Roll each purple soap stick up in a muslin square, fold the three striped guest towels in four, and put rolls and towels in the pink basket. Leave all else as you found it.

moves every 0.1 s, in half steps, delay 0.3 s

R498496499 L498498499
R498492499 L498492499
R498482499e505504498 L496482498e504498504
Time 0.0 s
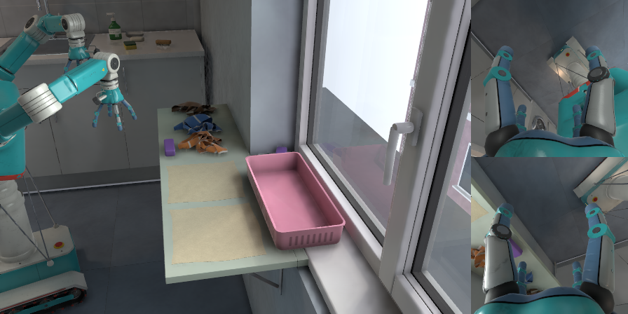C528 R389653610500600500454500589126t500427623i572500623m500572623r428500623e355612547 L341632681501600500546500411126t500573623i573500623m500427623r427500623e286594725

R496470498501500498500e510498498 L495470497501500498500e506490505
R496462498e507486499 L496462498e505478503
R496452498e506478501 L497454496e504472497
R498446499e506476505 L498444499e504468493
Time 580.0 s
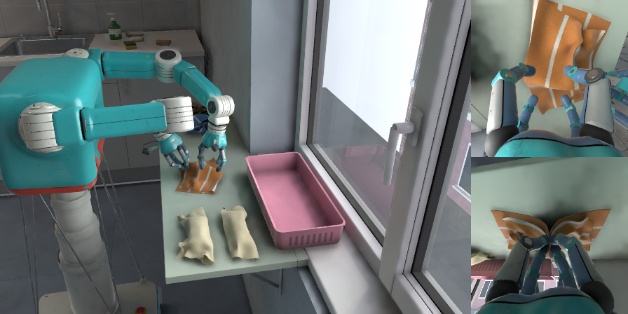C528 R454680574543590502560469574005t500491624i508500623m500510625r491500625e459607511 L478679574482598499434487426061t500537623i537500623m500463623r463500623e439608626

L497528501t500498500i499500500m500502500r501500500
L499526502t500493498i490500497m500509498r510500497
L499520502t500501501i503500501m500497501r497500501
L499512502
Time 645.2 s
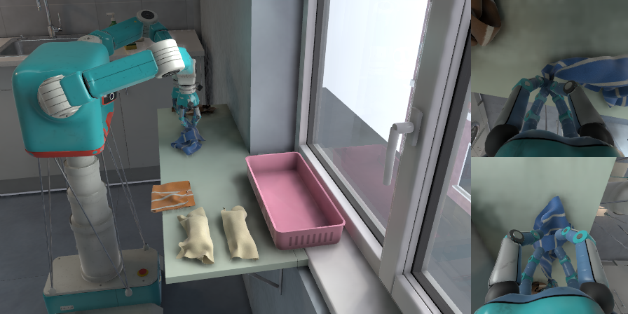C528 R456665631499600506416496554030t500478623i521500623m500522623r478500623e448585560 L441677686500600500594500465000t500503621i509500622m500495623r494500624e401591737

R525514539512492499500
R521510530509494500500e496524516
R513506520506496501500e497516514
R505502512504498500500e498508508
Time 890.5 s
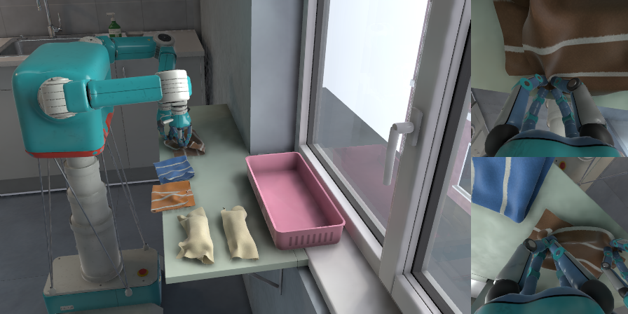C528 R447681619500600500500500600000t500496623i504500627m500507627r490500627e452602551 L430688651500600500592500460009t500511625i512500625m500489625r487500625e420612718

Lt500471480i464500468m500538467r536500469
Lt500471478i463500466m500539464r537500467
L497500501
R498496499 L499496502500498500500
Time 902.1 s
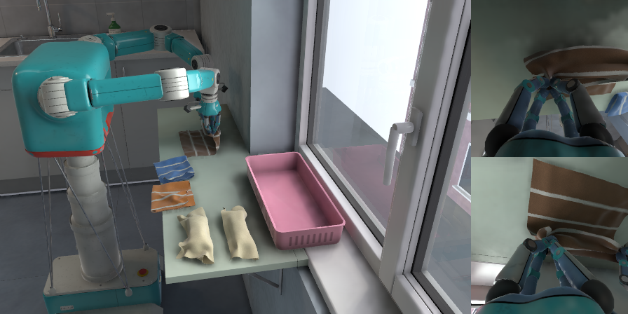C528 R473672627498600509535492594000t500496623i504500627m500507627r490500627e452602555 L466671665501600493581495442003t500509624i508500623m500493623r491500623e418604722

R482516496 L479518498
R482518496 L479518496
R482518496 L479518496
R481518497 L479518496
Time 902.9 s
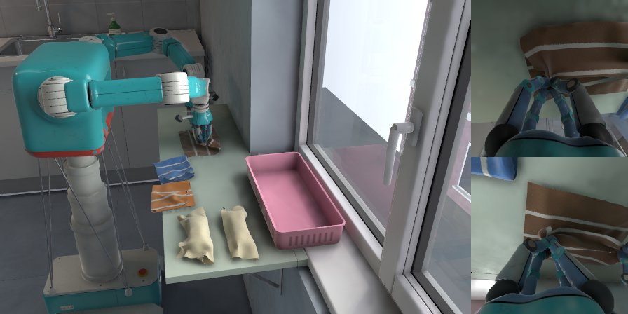C528 R465681625498600509535492594000t500496623i504500627m500507627r490500627e452604553 L457680664502600493581495442003t500509624i508500623m500493623r491500623e416608724

L494502499
hold
hold
hold
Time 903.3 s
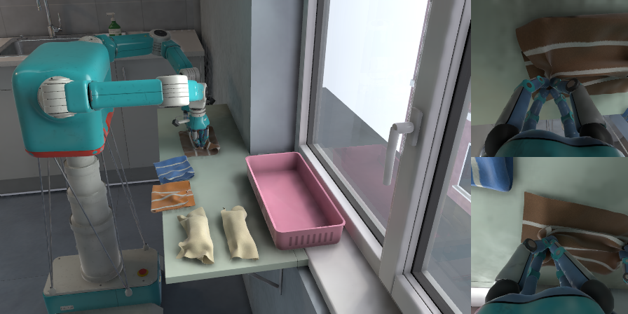C528 R463684625498600509535492594000t500496623i504500627m500507627r490500627e452606553 L454683663502600493581495442003t500509624i508500623m500493623r491500623e415609725

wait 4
R496498500 L496500500
R492500498 L491502500
R488504496 L487504498
R487504496 L486504497
R488504496 L486502497
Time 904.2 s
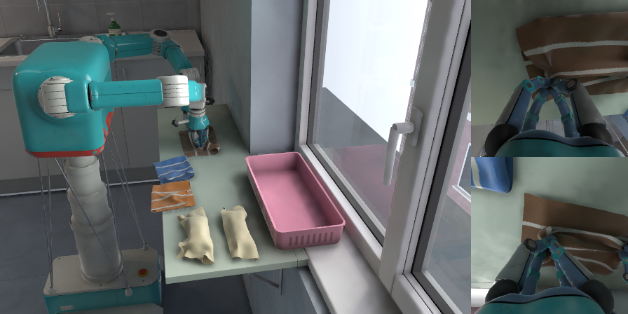C528 R462684625498600509535492594000t500496623i504500627m500507627r490500627e452606553 L454684663502600493581495442003t500509624i508500623m500493623r491500623e415610725

R492502498 L489500499
hold
hold
hold
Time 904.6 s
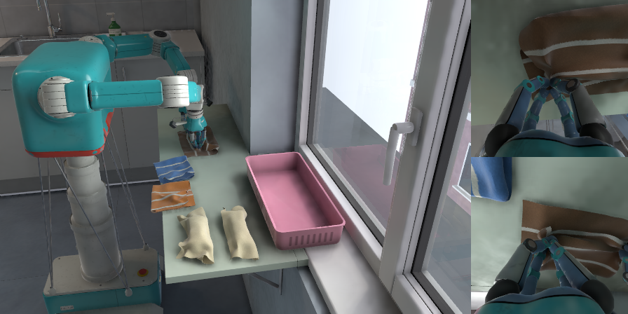C528 R460685624498600509535492593000t500496623i504500627m500507627r490500627e452606552 L451685663502600493581495442003t500509624i508500623m500493623r491500623e415610726

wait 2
Rt500526479m500457459r543500459 Lt500473479i465500468m500535467r535500469
R496496498t500515488i467500475m500469475r532500473 L497496501t500482486i476500479m500525479r525500480
R497496496t500493498i490500490m500496492r505500491 L496496503t500503496i499500495m500500495r501500495
R497494496t500480500i516500496m500519496r484500496 L495496502t500517500i518500500m500480500r483500500
R496494496t500475501i525500497m500524497r481500497 L495496502t500520501i521500501m500477501r479500501
Rt500479501i530500496m500526497r479500498 L495494502t500519502i522500502m500476502r478500503
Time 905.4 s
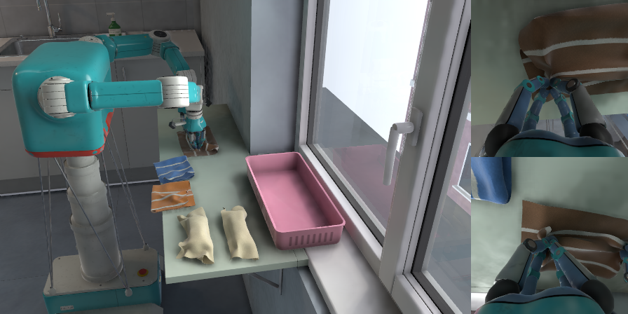C528 R460685624498600509535492594000t500496622i504500627m500507627r490500627e452606552 L451685663502600493581495442003t500510623i509500623m500493623r491500623e414610726

R496494498t500490500i519500499m500514499r488500500 L496494503t500508500i511500501m500488501r489500501
R496494498t500497500i508500500m500504500r496500500 L496494503t500501500i503500500m500497500r497500500
R496494496i501500501 Le499494502
Rr501500501 L496494500
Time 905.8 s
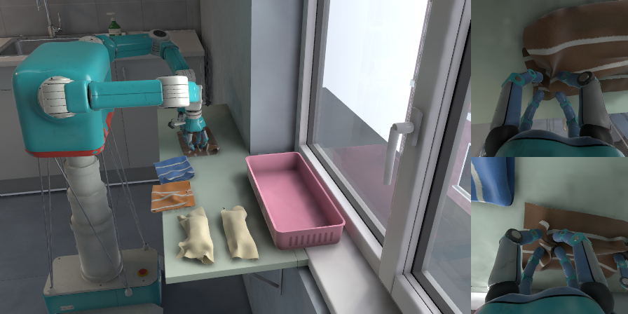C528 R459685623498600509535492594042t500472623i525500622m500528622r472500622e453605551 L450684664502600493581495442045t500530623i528500623m500472623r472500623e414610727

R497496496 L495494502
R497496496 L495496502
R497494496r501500500 L495496502
R497494496
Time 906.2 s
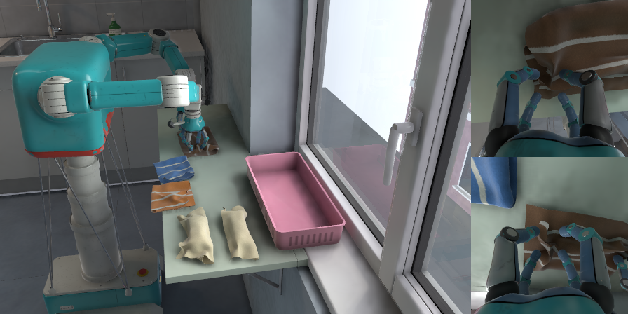C528 R459684623498600509535492594045t500471623i529500623m500529623r470500623e453605550 L449684664502600493581495442045t500529623i529500623m500471623r471500623e413609727

R496496498 L497494501
R496496498 L497496501
L497496501
hold
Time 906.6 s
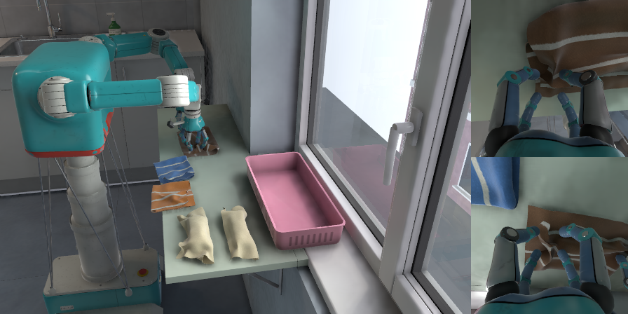C528 R459684622498600509535492593045t500471623i529500623m500529623r471500623e453605550 L449684664502600493581495442045t500529623i529500623m500471623r471500623e413609728

hold
R498484499e500486500 L500484500
R498468499e500476500 L499470502
R497454501 L497456501
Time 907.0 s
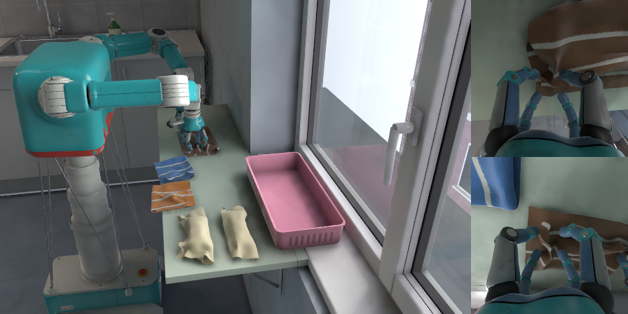C528 R458684622498600509535492594045t500471623i529500623m500529623r471500623e453604549 L449683665502600493581495442045t500529623i529500623m500471623r471500623e413608728

R495444502 L499448502
R493442505500504500500 L505444503502508501500
R489444513500506500500 L508446502504516502500
R487446518500508500500 L513448500504524500500
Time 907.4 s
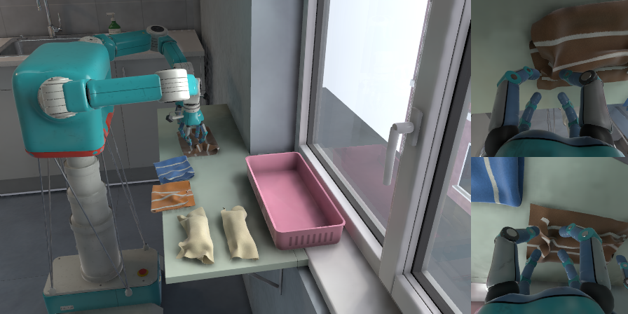C528 R458675622498600509535492594045t500471623i529500623m500529623r471500623e453598548 L449675665502600493581494442045t500529623i529500623m500471623r471500623e412604729

R482446522500510500500e496486507 L518448500507528499500e509468487
R481448524500510500500e491468522 L518448500506528501500e510468485
R482452522499510502500 L517450502504528500500
R486458520499508502500 L513458502504522500500
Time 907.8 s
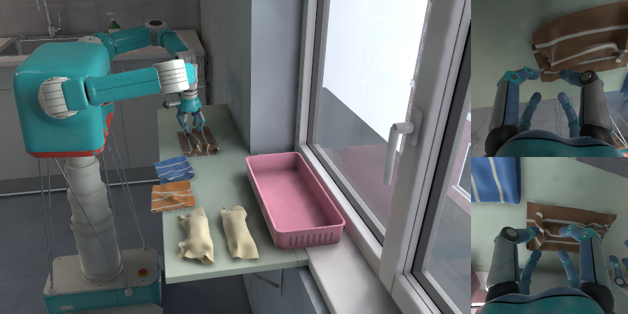C528 R455663626499600509540492591045t500471623i529500623m500529623r471500623e452593550 L452664665501600497571497429045t500529623i529500623m500471623r471500623e413597727

R489472513500504500500 L509472500504514500500
R496484504500502500500 L505486498503508499500
L500494500
L497496501
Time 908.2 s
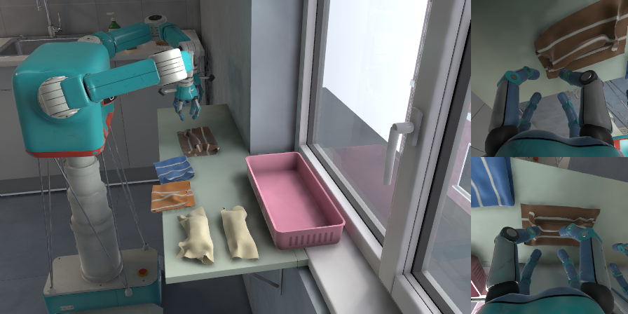C528 R453655630498600509545493589045t500471623i529500623m500529623r471500623e450587554 L455655666500600500558500419045t500529623i529500623m500471623r471500623e415593725

hold
R498500499t500503500i497500500m500497500r504500500 L498498499t500495500i496500500m500504500r504500500
R504506502t500504500i496500500m500496500r505500500 L501504498i495500500r505500500
R510512503498500499500t500504500 L504512496m500504500
R517518502t500502500r504500499 L507518495t500496499i495500499m500505499r505500499
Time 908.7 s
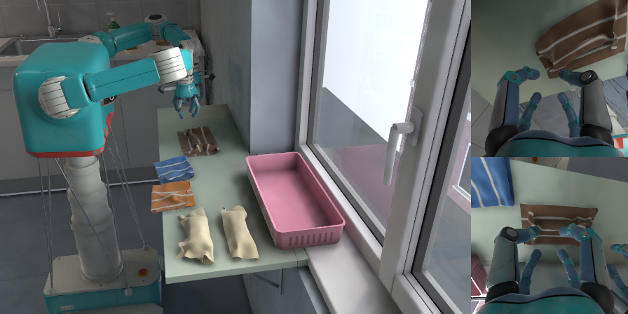C528 R453654630498600509546493589045t500471623i529500623m500529623r471500623e450587554 L455655666500600501557500418044t500529623i529500623m500471623r471500623e415593725

R519522503496500498500t500510496i485500494m500485494r516500493 L508522493t500490496i487500495m500513495r513500495
R521524504t500503499i496500499m500496499r505500498 L511526492t500500499i499500500m500501500r501500500
R521526504498500499500t500510496i485500494m500485494r515500494 L511526492t500502501i502500501
R521526502496500498500t500498501i501500501m500501501r497500502 L509524491
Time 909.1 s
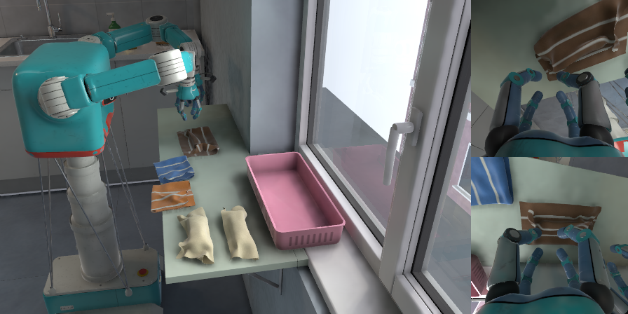C528 R456658630499600507546494589037t500475623i525500623m500525623r476500623e450590556 L457658665500600501557501418033t500523623i524500623m500476623r476500623e416595723

R521526504t500496503i506500503m500506503r492500504 L508524493
R520526505497500501500t500494503 L510524494
R521526504497500501500 L510524494
R521526502496500498500 L511526492
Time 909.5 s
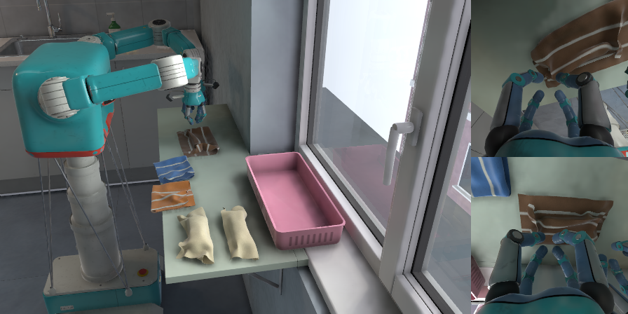C528 R461664631500600505546496589020t500481620i515500619m500515619r486500619e450595559 L459664663500600501557501418033t500523623i523500623m500477623r477500623e419599721

R521524502 L511524492
R521524504498500499500r499500500e496516518 L509524491
R521526504496500498500 L509524491
R518526504 L508526493
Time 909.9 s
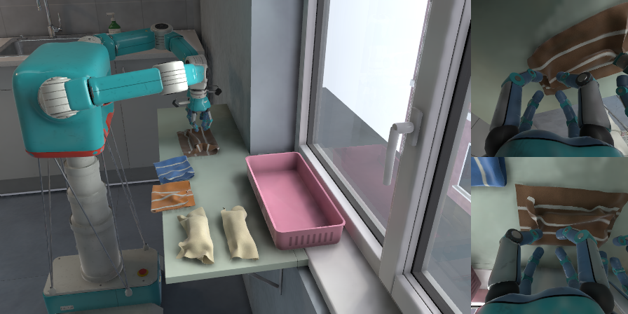C528 R466671632499600502546498589033t500477623i523500623m500523623r477500623e450600562 L462671662500600501557501418033t500523623i523500623m500477623r477500623e421603718

R514528503498500499500 L504528496
R506530501 L501528498
R498532499 L496530498498500499500
R496532498 L495532497
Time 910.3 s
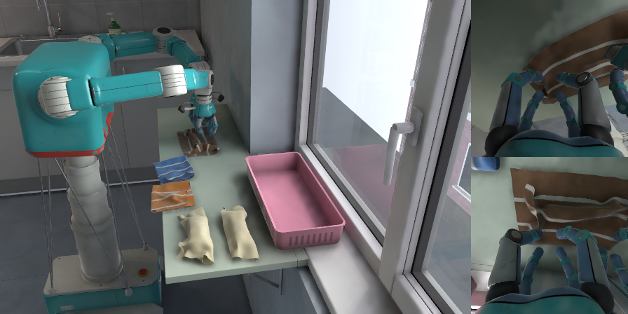C528 R470677632500600500546500589033t500477623i523500623m500523623r476500623e448604566 L464677660500600501557501418033t500523623i523500623m500477623r477500623e422607716

R495530497 L492530498
R488522492 L484520501
R479514485 L474512503
R474504480 L468504506
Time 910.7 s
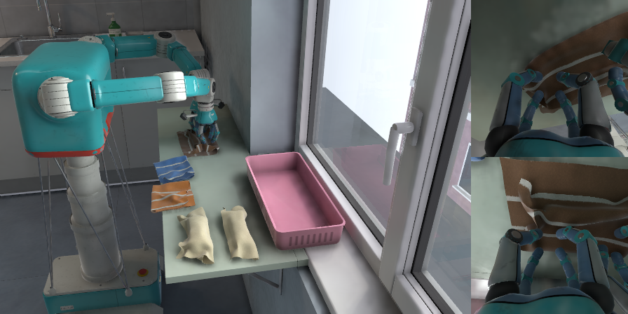C528 R470685632500600500546500589033t500477623i523500623m500523623r476500623e448609567 L464684659500600500557500418033t500523623i523500623m500477623r477500623e422611715

R470500479e509484478 L463498506
R469496478 L462496505
R470496479 L466496505
R482496487 L479498503
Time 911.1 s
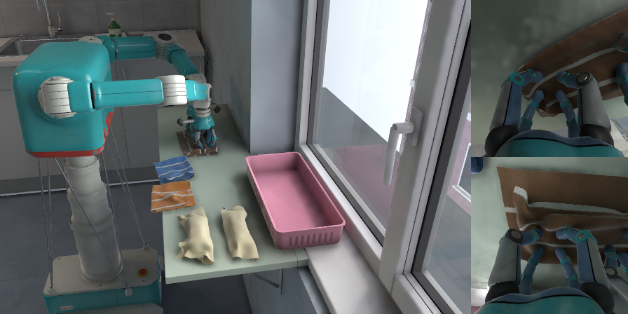C528 R466688629500600500546500589033t500477623i523500623m500523623r476500623e450608562 L458687660500600500557500418033t500523623i523500623m500477623r477500623e420611719

hold
hold
hold
hold
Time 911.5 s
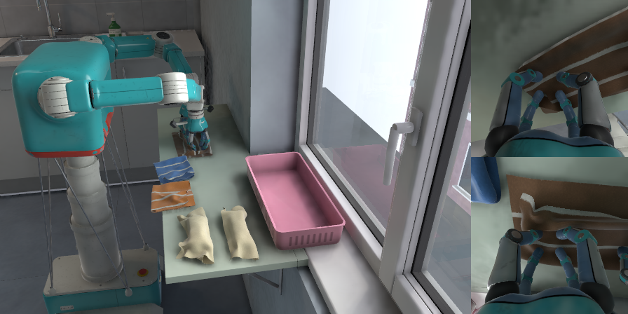C528 R461688626500600500546500589033t500477623i523500623m500523623r476500623e451606559 L453687661501600500557500418033t500523623i523500623m500477623r477500623e418611721

R485498490 L483496503
R474498480 L467496508
R470496476 L462498510e487492516
R470496476 L464498509
R471496477 L467496508
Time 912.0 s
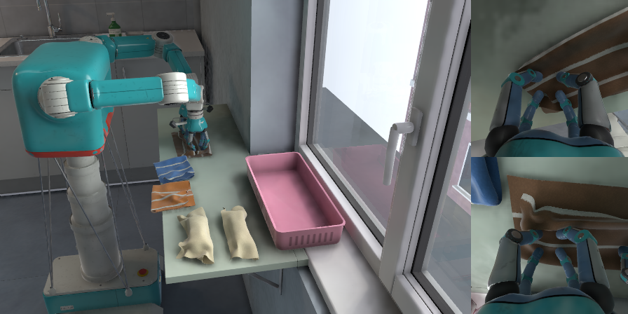C528 R459688624500600500546500589033t500477623i523500623m500523623r476500623e451605557 L450687662500600500557500418033t500523623i523500623m500477623r477500623e417611723

R474494480 L470492507
R479482488 L478482504
R487470494 L487472503
R494464499 L495466502
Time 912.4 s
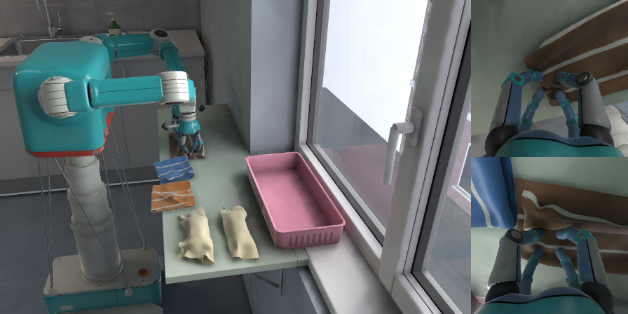C528 R453688619500600500546500589033t500477623i523500623m500523623r476500623e452603553 L443687664501600500557500418033t500523623i523500623m500477623r477500623e414609726

R495462502 L497464501
R495462506e497474505 L504464500
R496464513 L513464497
R496466518 L515466496
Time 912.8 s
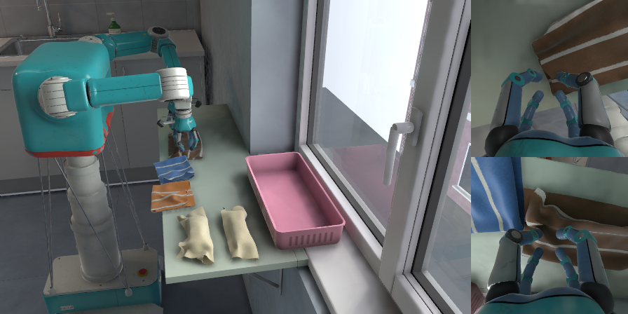C528 R451682618500600500546499589033t500477623i523500623m500523623r476500623e452598551 L441681664501600500557500418033t500523623i523500623m500477623r477500623e413605728

R496466518 L517466497
R496466516 L517466497
R494466517 L517466497
R494466517 L515468496
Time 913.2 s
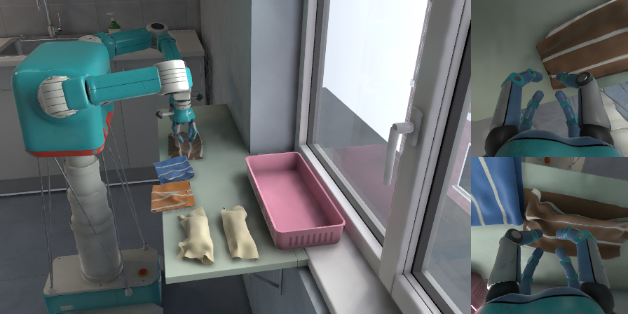C528 R450674621500600500546500589033t500477623i523500623m500523623r476500623e451594553 L443674664501600500557500418033t500523623i523500623m500477623r477500623e414601727

R496464518 L517468497
R496464518 L517466497
R494466517 L517466497
R496466518 L517466497
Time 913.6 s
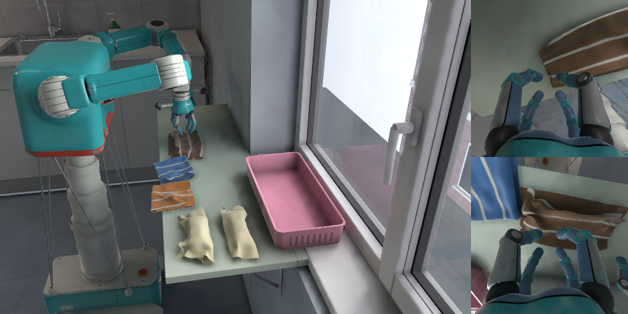C528 R450667625500600500546500589033t500477623i523500623m500523623r476500623e450591556 L447667663500600500557500418033t500523623i523500623m500477623r477500623e414598726

R496466516 L514468498
R496472513 L512474499
R496480507 L507480499
R498490504
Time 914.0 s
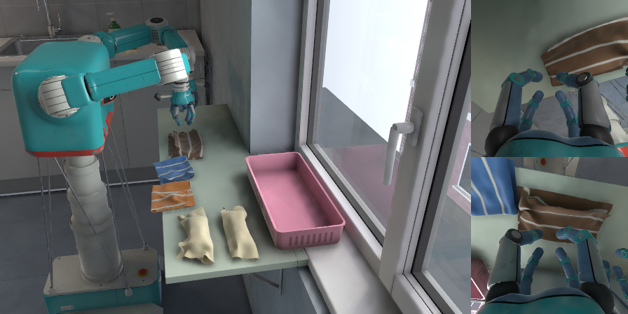C528 R449660629500600500546500589033t500477623i523500623m500523623r476500623e449588559 L452660663500600500557500418033t500523623i523500623m500477623r477500623e415595724

hold
L500498500
hold
hold
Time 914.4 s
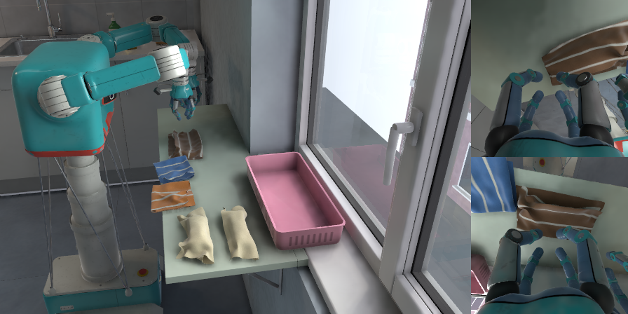C528 R449657630500600500546500589033t500477623i523500623m500523623r476500623e449587560 L453657663500600500557500418033t500523623i523500623m500477623r477500623e415594724

hold
R496500500499500497500t500491500i509500500m500509500r492500500 L499500497499508502500t500509500i509500500m500491500r491500500
R495504502500502496500t500489500i512500500m500511500r489500500e496490504 L499502493498516504500t500515500i515500500m500485500r484500500
R492508503501504494500t500490500e496492507 L500502491495522506500t500514500e504504491
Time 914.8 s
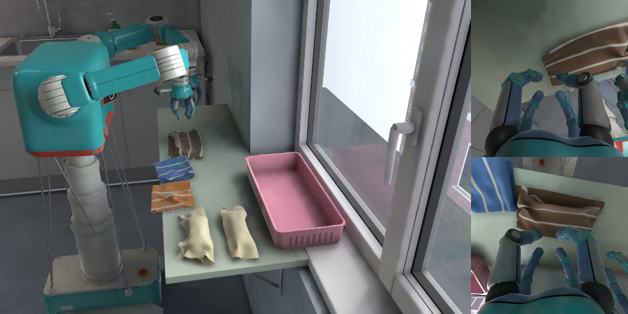C528 R449657630500600500546500589033t500477623i523500623m500523623r476500623e449587560 L453657663500600500557500418033t500523623i523500623m500477623r477500623e415594724

R490510502502504492500i506500500m500506500 L503504490492528507500
R489512504502504492500 L504506488492532507500r496500500
R491512504502504492500 L501508489492532507500i502500500
R491512504502504492500 L503506490492532507500
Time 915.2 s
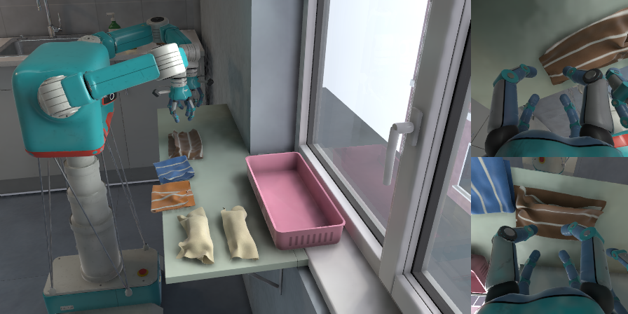C528 R447659631504600501548497588054t500466623i534500623m500533623r466500623e448586561 L454658661496600497543499410061t500538623i537500623m500463623r463500623e417595723

R489512504502504492500 L504506488492532507500
R490512502502504492500 L504506488492530507500
R490512502504504493500 L503506490492530507500
R489510504504504493500 L501506489492532507500
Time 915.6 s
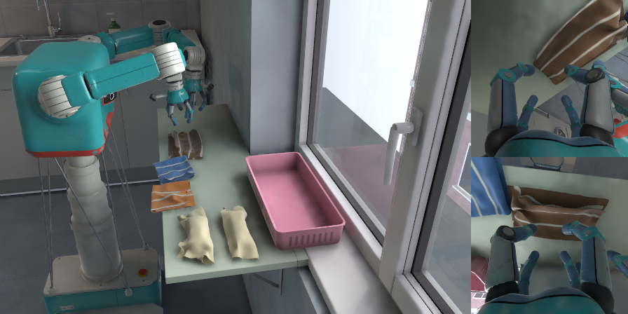C528 R446662632510599502550493586056t500465623i534500623m500534623r465500623e447586563 L455661658488599493519495402063t500539623i538500623m500462623r462500623e419599720

R489510504502504492500 L502506487493532505500
R491512504502504492500 L502506487493532505500
R492512503502504492500 L504504488492530507500
R490512502503504490500 L504506488492530507500
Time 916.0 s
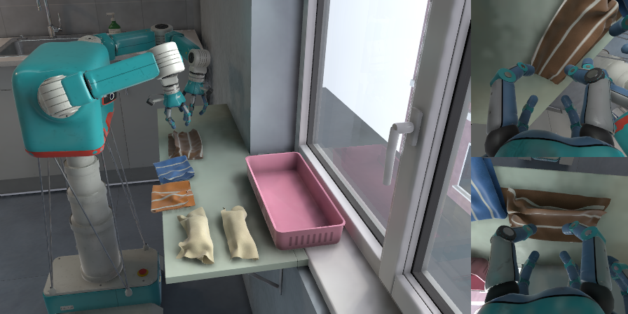C528 R444665633516599503552489585056t500465623i534500623m500534623r465500623e447586565 L455663656481598491495490401064t500539623i538500623m500462623r462500623e421602717

R489510504503504490500 L503506490494532508500
R489512504502504492500 L502506487494532508500
R490512502502504492500 L502506487492532507500
R492512503502504492500 L504508488492530507500
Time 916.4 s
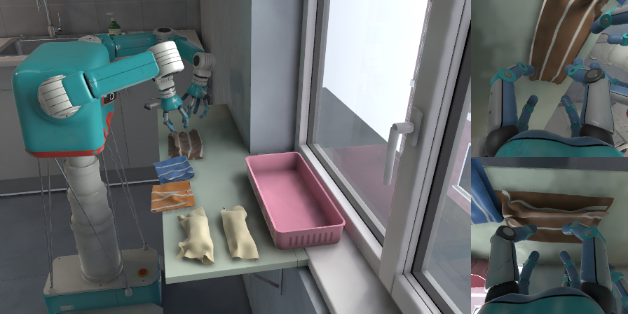C528 R442668634523597504554484583056t500465623i534500623m500534623r465500623e446586567 L456664654473596491472483405064t500539623i538500623m500462623r462500623e424606713

R491510504502504492500e491498518 L504506488493530505500
R492508503501502494500 L502504492496524504500
R493504501500502496500 L501500494496516503500
hold
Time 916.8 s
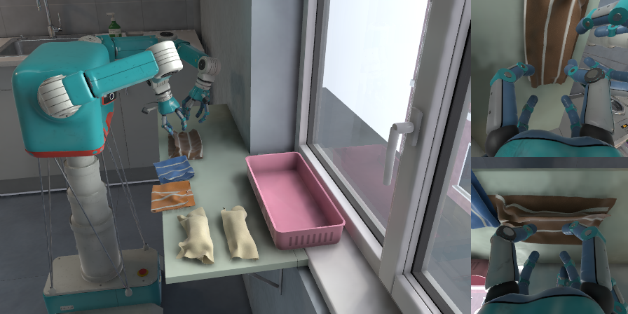C528 R441672634529596505555479581056t500465623i534500623m500534623r465500623e444586571 L457667651465593493452476416064t500539623i538500623m500462623r462500623e426609708

R497500501 L498498499500502500500
hold
hold
R498502499
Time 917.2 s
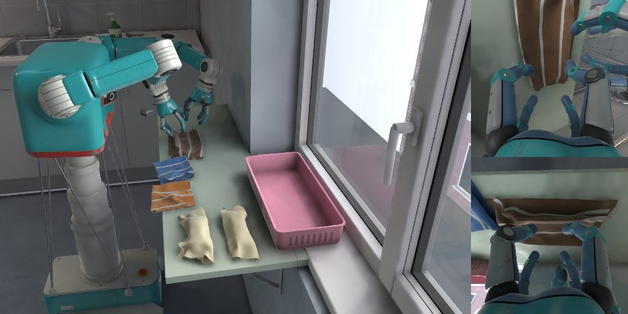C528 R440673635531595504556478580056t500465623i534500623m500534623r465500623e444586572 L457667650463593495446474420064t500539623i538500623m500462623r462500623e427609706

R497510501
R496518500
R496522500
R496524500
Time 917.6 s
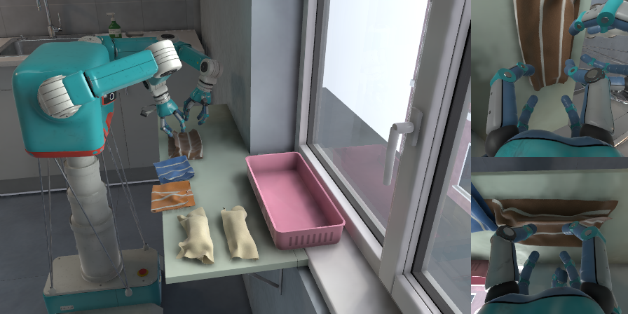C528 R440674635530595504556478580056t500465623i534500623m500534623r465500623e444587573 L457667650463593495446474420064t500539623i538500623m500462623r462500623e427609706

R496524500
R496524500
R496524498
R498524499
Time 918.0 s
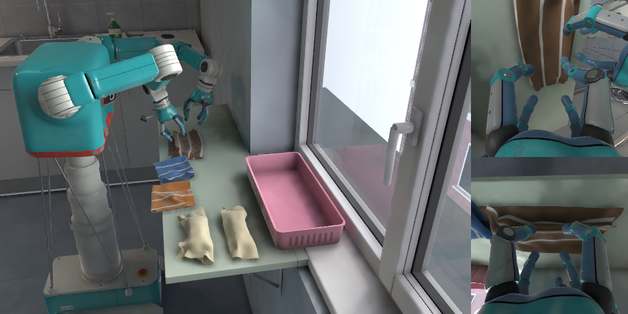C528 R439679635530595504556478580056t500465623i534500623m500534623r465500623e444590574 L457667650463593495446474420064t500539623i538500623m500462623r462500623e427609706

R497524501
R497518501
R500510500
R500504500
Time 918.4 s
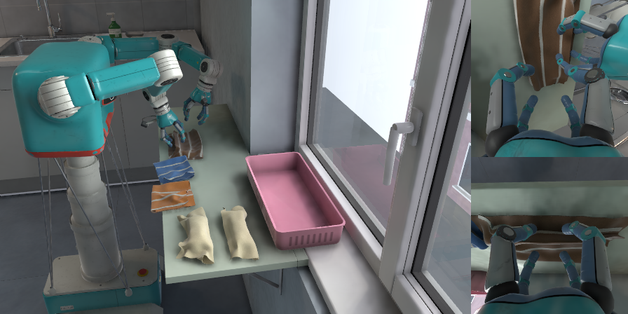C528 R439686635530595504556478580056t500465623i534500623m500534623r465500623e444596575 L457667650463593495446474420064t500539623i538500623m500462623r462500623e427609706

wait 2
R496502498t500504501i496500501m500495500r506500500
Re497494505
R495502497500500500500t500504500i496500500m500495500
Rt500505500i495500500m500495500r506500500
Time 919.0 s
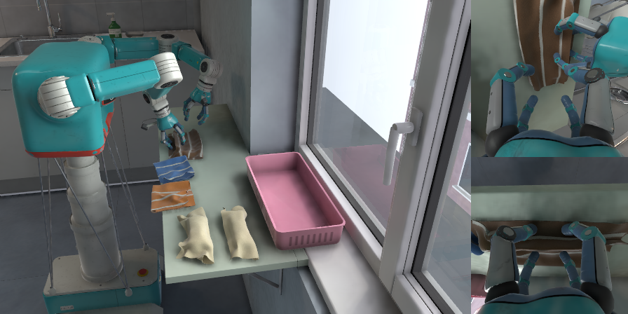C528 R439687635530595505556478580055t500466623i533500623m500534623r465500623e444597575 L457667650463593495446474420064t500539623i538500623m500462623r462500623e427609706

R496502500t500505500i495500500m500495500r506500500
R494502499m500495500r506500500
R494502499499500502500t500504500i496500500m500495500r506500499
R495500497t500504500i496500500m500495500r506500499
